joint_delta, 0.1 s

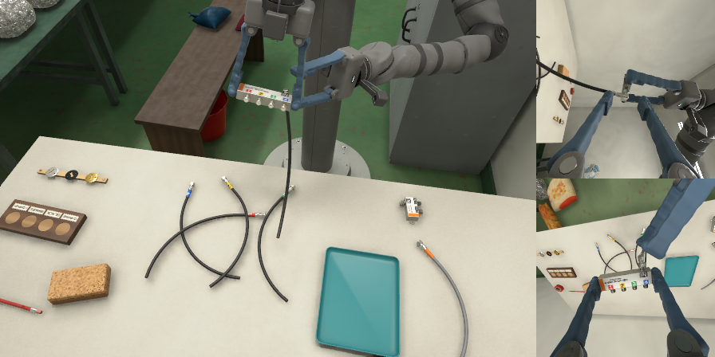R joints 102 9 -89 54 126 -122 87, 695 -93 311, 19 -17 -97, 4 99 -16, 97. L joints 43 29 -62 105 -48 -25 17, 638 -42 281, 73 -63 25, -19 16 97, 50. Camera 1228 13 753, -61 -13 -78, -16 99 -4

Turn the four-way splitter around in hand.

R533507431547537555783491 L500500500500501499500500
